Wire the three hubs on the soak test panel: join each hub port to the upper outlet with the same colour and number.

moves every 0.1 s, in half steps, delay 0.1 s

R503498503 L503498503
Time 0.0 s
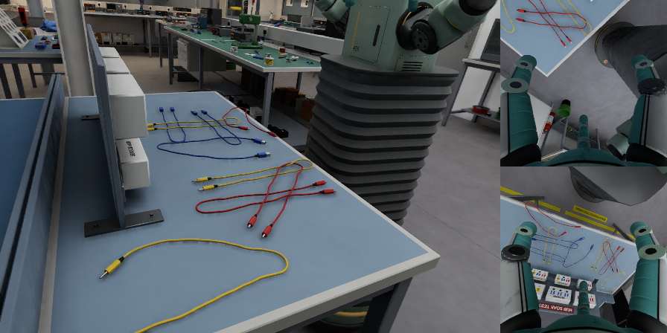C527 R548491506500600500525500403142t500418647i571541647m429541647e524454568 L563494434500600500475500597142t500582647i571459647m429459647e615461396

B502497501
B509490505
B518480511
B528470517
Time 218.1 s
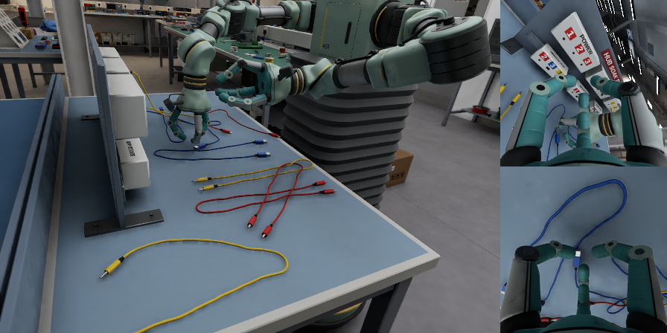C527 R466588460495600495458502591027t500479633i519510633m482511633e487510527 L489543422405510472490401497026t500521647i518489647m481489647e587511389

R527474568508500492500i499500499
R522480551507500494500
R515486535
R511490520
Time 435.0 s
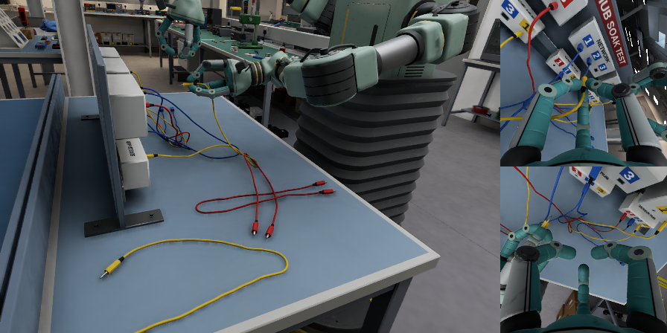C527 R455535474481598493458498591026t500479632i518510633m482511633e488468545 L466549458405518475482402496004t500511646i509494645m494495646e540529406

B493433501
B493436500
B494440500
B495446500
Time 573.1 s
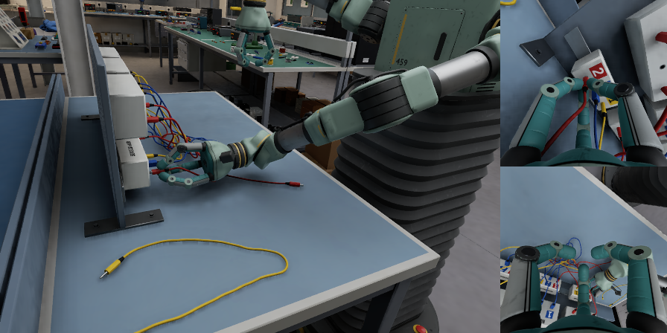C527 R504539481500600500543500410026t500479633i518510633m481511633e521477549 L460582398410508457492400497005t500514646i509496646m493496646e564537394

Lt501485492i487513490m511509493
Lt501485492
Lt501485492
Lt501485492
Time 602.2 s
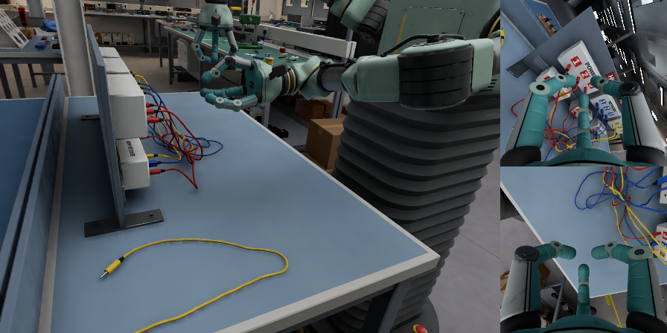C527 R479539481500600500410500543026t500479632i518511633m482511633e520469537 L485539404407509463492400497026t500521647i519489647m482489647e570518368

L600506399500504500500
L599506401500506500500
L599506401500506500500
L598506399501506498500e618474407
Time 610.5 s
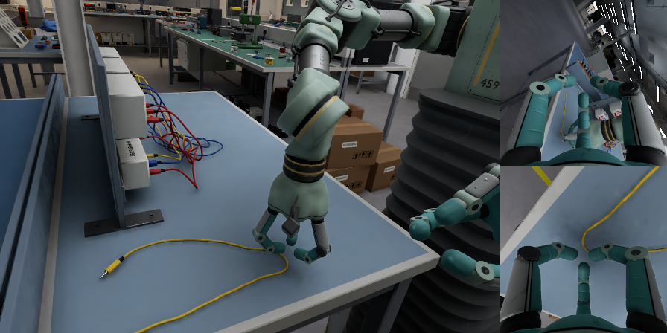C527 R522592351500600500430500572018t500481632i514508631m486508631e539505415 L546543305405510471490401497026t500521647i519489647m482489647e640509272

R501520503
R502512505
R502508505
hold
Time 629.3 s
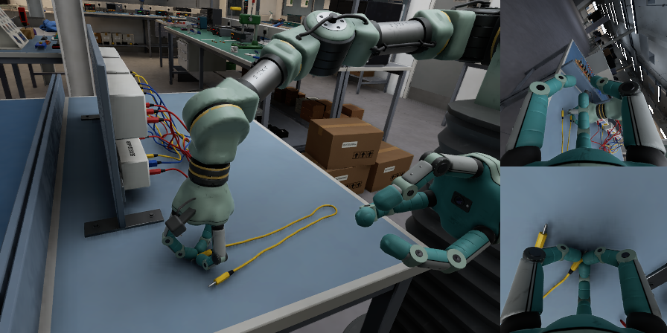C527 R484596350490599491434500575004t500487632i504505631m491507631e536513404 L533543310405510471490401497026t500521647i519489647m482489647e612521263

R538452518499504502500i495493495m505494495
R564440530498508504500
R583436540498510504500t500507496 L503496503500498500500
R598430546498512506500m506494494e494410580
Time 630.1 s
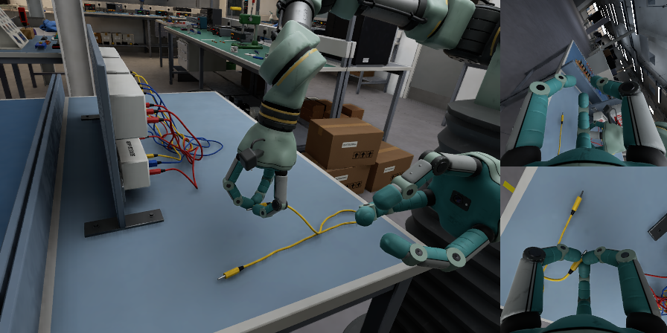C527 R508575360482598490443498582004t500487632i504504632m491507631e533488427 L533543310405510470490401497026t500521647i519489647m482489647e612521263

R547402446497516507500
R515410415497514507500 L501498513
R495422404498514506500 L500498530
R486438411498512504500 L496498564e456526546
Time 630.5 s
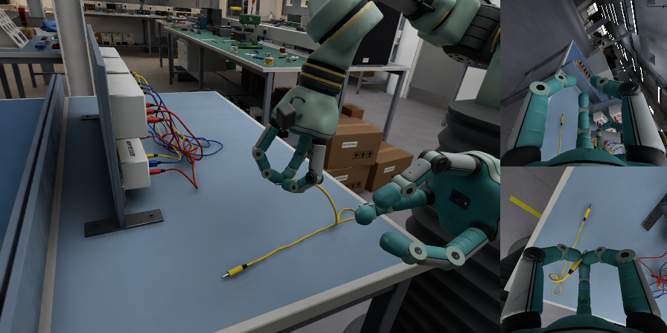C527 R515559351477597490451497587004t500487632i504504632m491507631e536476424 L533543311405510470490401497026t500521647i519489647m482489647e612521263

R486448426497508503500 L494498595e439542572
R489462450497506503500 L493498612499500502500
R494474469 L494498606
R497484486 L496496581
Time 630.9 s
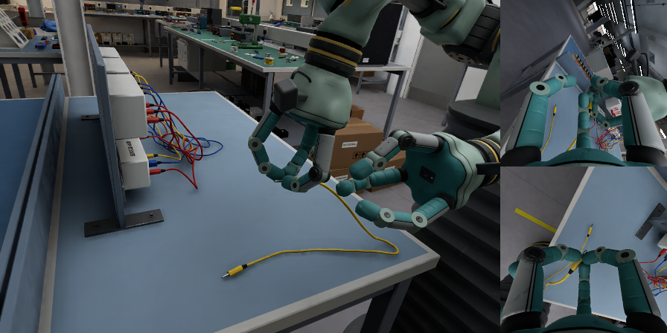C527 R512551338475596490456498590004t500487632i504504632m491507631e539473412 L532543326405510470490401497026t500521647i519489647m482489647e603528274

L499496554
L502498527
hold
Rt500508495i496491494m506493493
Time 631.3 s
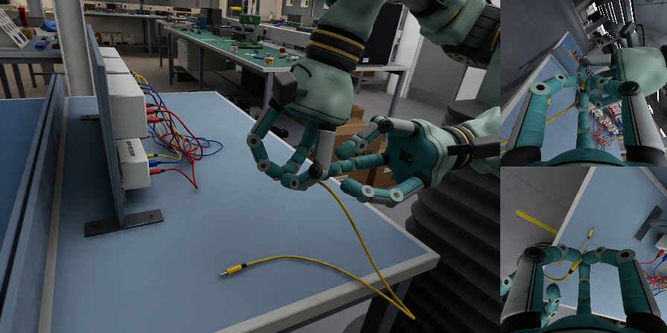C527 R512550337474596489456498590004t500487632i504504632m491507631e540473410 L531543335405510470491400497026t500521647i519489647m482489647e597536284

hold
L502496501
hold
hold
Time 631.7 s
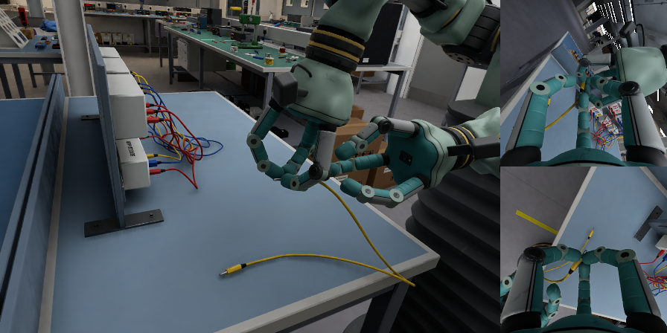C527 R512550337474596489456498590004t500487632i504504632m491507631e540473410 L531543335405510470491400497026t500521647i519489647m482489647e597536284

hold
hold
hold
R500498500
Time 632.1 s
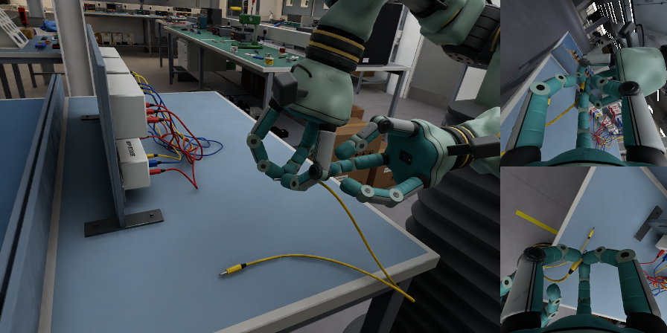C527 R512550337474596489456498590004t500487632i504504632m491507631e540473410 L531543335405510470491400497026t500521647i519489647m482489647e597535284

hold
hold
hold
L500500511
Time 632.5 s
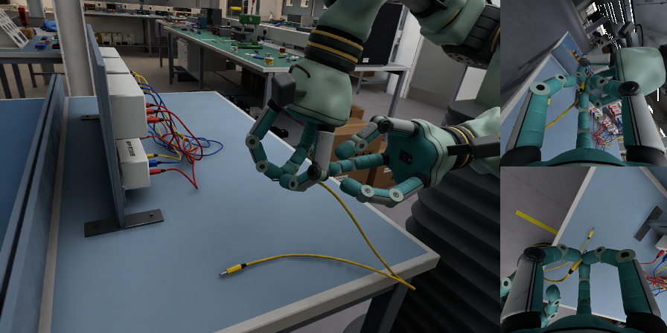C527 R512550337474596489456498590004t500487632i504504632m491507631e540473410 L531543335405510470491400497026t500521647i519489647m482489647e597535284

L496502520499498502500
L488510534499496502500
Ri497491495m505493493 L478518541499492502500
L469528530499492502500e478508545
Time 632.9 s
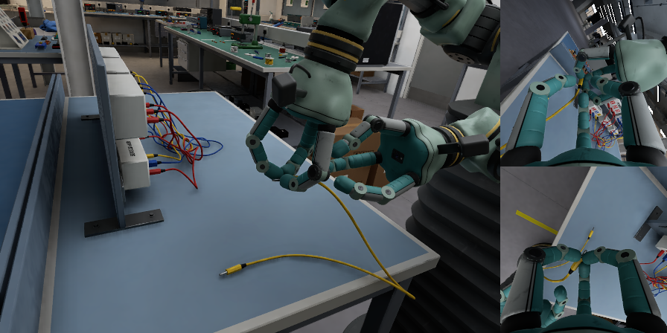C527 R512550337474596489456498590004t500487632i504504632m491507631e540473410 L529544339406509468492400497026t500521647i519489647m482489647e596537288

L464530513499492502500
L463524495
L467512490
L474502489
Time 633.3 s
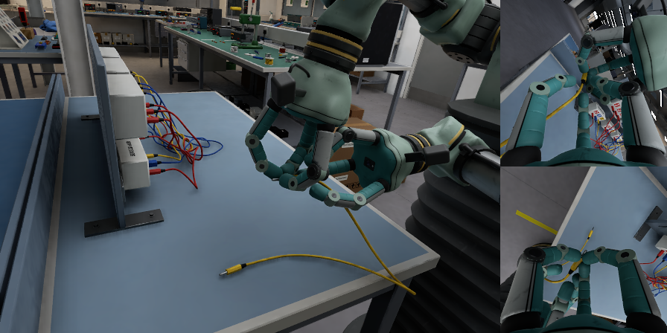C527 R512550337474596489456498590004t500487632i504504632m491507631e540473410 L523549341407508464493400497026t500521647i519489647m482489647e593539294

L482496492
L489496495
L493496497
hold
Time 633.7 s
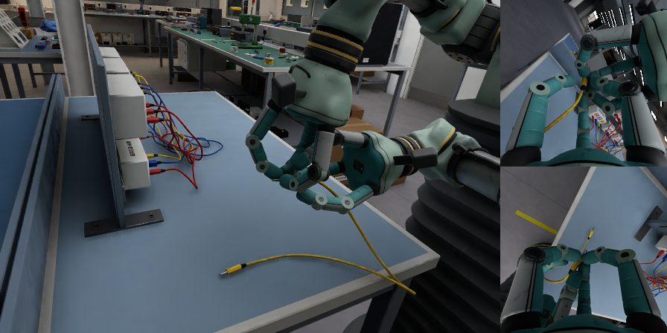C527 R512550337474596489456498590004t500487632i504504632m491507631e540473410 L519549339407508464493400497026t500521647i519489647m482489647e592535294

hold
hold
Lt500496500i496502500m504503500
Lt500495500i495503500m505503500
Lt500495500i495503500m505503500
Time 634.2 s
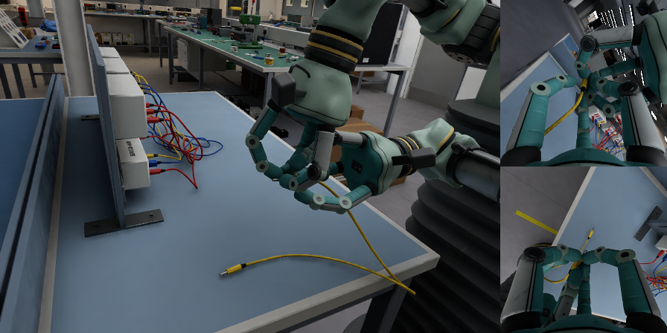C527 R512550337474596489456498590004t500487632i504504632m491507631e540473410 L519549339407508464492400497023t500519647i517490647m483490647e591535293

Rm505492494 Lt500495500i495503500m505503500
Lt500495500i495503500m506504499
Lt500495500i495503500m506504499
Lt500495500i495503500m506504499
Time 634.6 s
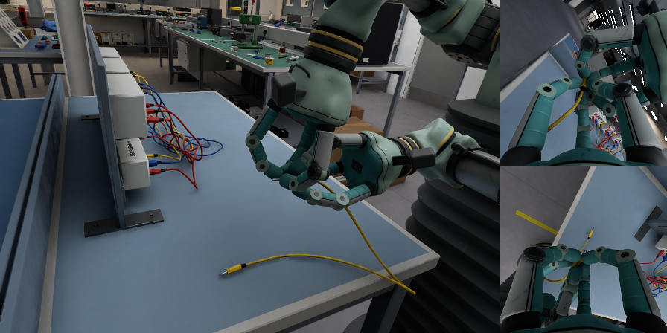C527 R512550337474596489456498590004t500487632i504504632m491506631e540473410 L519549339407508464492400497011t500513647i511493647m488492648e592535293

Lt500500499i499501499m506504499
Lm506505499
Lt500495498i494504497m503504498
Lt500488496i487507494m508506494
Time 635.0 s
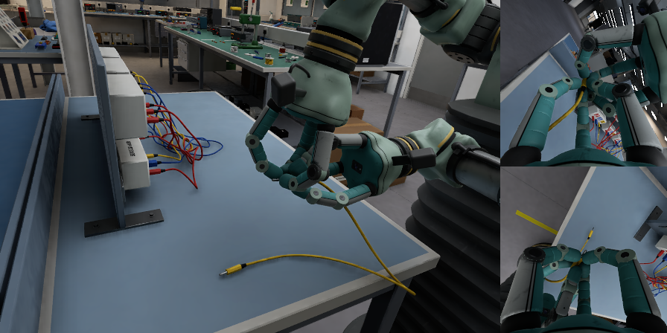C527 R512550337474596489456498590004t500487632i504504632m491506631e540473410 L519549339407508464492400497007t500513647i511494647m493494648e592535293

Lt500486494i484509491m511508491
Li486509492
Lm511509492
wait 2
Rm504491493
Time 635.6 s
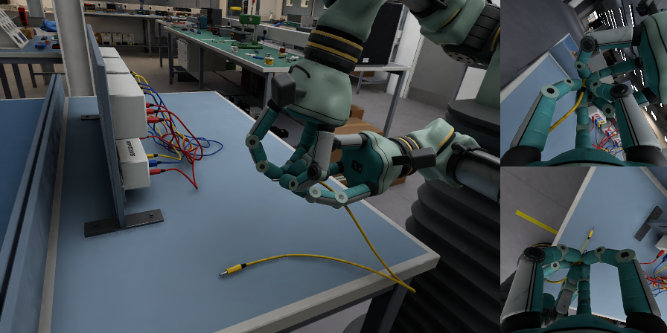C527 R512550337474596489456498590004t500487632i504504632m491506631e540473410 L519549339407508464493400497004t500511647i508494647m494494646e592535293

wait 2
Rt500504498i498496498m502496497 Li487510491
Rt500501500i500500501m501500500
Rt500498500i501501500m499501500
Rt500497500i503501500m497501500
Rt500496500i504501499m496501500
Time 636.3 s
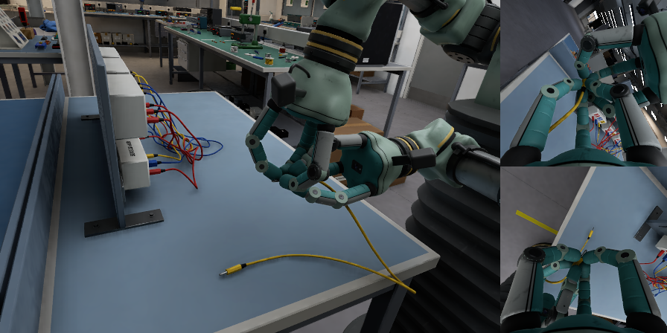C527 R512550337474596489456498590005t500486632i505505633m491507632e540473410 L519549339407508464492400497004t500511647i508494647m493494646e592535293

Rt500492500i512506499m492503500
Rt500495500i514506500m490504501 Li488511492m510509493
Ri510505500m490504501
Ri504502501m491502502
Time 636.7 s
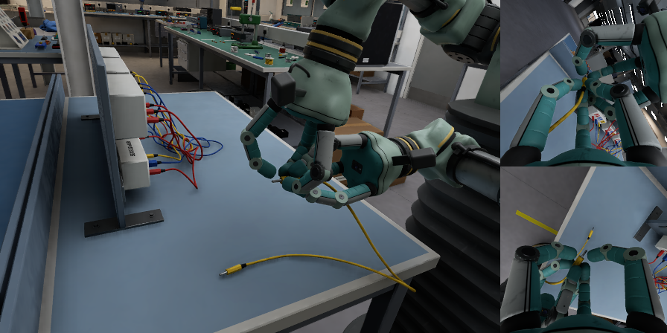C527 R512550337474596489456498590021t500479632i515509631m485510631e540473410 L519549339407508464492400497003t500511647i509494647m494494646e592535294

Ri500500501m493501502
Lt500488494i486511491m510510493
Rm495499502 Lt500486492i485512489m512511491
R503496499m496498502 Lt500485492i483513488m513512490
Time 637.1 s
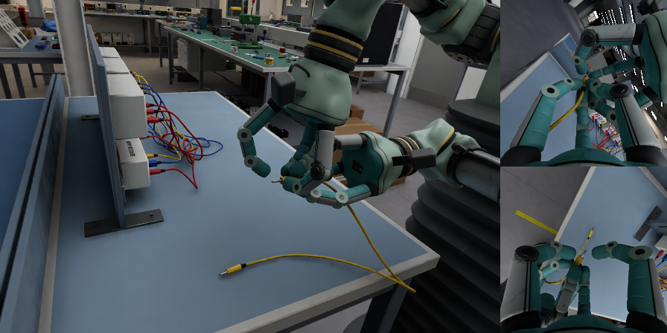C527 R512550337474596489456498590028t500479632i518511633m480513632e540473410 L519550339407508464492400497004t500511647i509495647m494494646e592535293

R500492500 Lt500484491i482513487m514512489
R496484500m497497502
R490474502m498497502 Lm513512490
R486460518m500497501 Lt501489494i488510491m508510494
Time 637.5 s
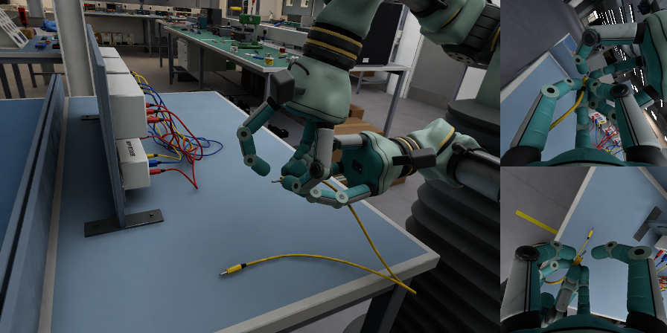C527 R511549337474596490456498590029t500479632i518511633m478512633e540472410 L519549339407508464492400497003t500511647i509495647m494494646e592535293

R486446542m504499500 Li488510492m508509494
R489440567m505500499
R495446583 Lt501487494
R498460580m502500499
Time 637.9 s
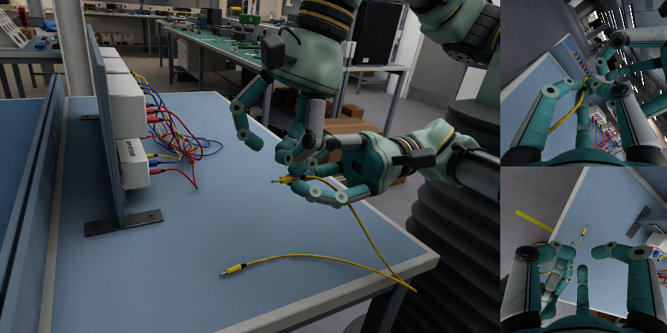C527 R508541342474596489456498590027t500479632i518511633m479510634e541468416 L518549339407508464493400497003t500512647i509495647m493495646e591535293

R500474561m501500499
R500484535
hold
R503496503
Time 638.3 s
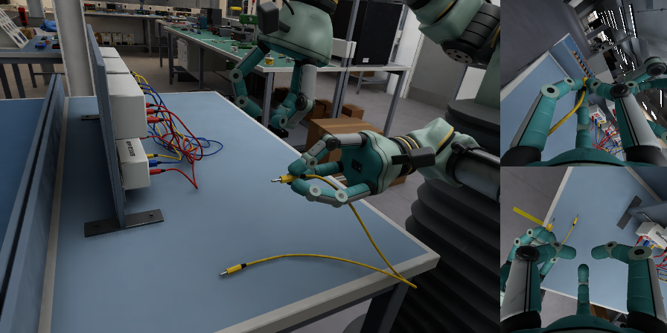C527 R508536354474596489456498590026t500479632i518511633m481510633e541464427 L519549339407508464492400497003t500512647i509495647m493495646e592535293

hold
hold
hold
Lt501486493i488510492m508508494
hold
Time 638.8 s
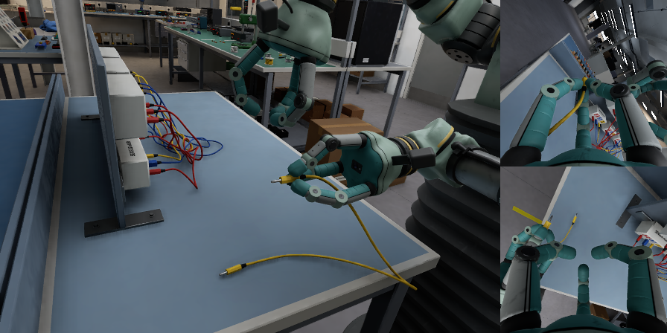C527 R508536355474596489456498590026t500479632i518511633m482510633e541464428 L519549339407508464492400497003t500511647i509495647m493495646e592535293

B500497500
B500491500
B499484500
L499498506500500500500 B498477500
L501496509 B498470500
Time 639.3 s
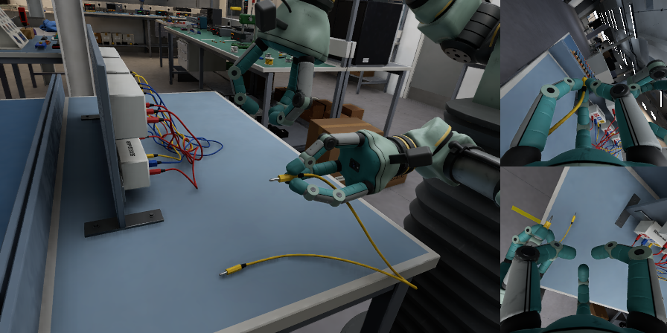C527 R507535356474596490456498590026t500479632i518511633m482510633e540464430 L518549341407508464493400497003t500511647i509495647m493495646e590535296

B498464500
B498458500
B497453500
B497448500
